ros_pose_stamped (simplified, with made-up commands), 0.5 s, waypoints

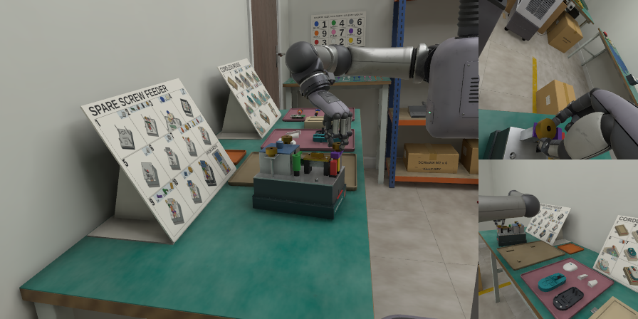R 329 170 136, 0 -1 -100, -74 68 -1, 9, tips 12 24 104, 13 54 105, 5 37 62, -8 34 55. Base. Camera 299 1001 369, 27 -91 -30, -96 -27 -6
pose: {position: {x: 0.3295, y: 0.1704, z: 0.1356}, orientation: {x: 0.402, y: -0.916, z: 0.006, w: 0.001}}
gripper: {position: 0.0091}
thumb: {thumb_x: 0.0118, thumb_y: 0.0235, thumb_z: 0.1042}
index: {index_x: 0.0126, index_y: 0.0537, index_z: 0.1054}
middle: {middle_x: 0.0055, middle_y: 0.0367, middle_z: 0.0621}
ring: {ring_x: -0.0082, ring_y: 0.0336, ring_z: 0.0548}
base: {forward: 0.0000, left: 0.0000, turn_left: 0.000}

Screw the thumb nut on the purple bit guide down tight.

pose: {position: {x: 0.3284, y: 0.1694, z: 0.1363}, orientation: {x: -0.137, y: -0.991, z: 0.001, w: 0.004}}
gripper: {position: 0.0000}
thumb: {thumb_x: 0.0143, thumb_y: 0.0395, thumb_z: 0.0992}
index: {index_x: 0.0156, index_y: 0.0373, index_z: 0.0994}
middle: {middle_x: 0.0055, middle_y: 0.0368, middle_z: 0.0565}
ring: {ring_x: -0.0082, ring_y: 0.0336, ring_z: 0.0507}
base: {forward: 0.0005, left: 0.0004, turn_left: 0.000}
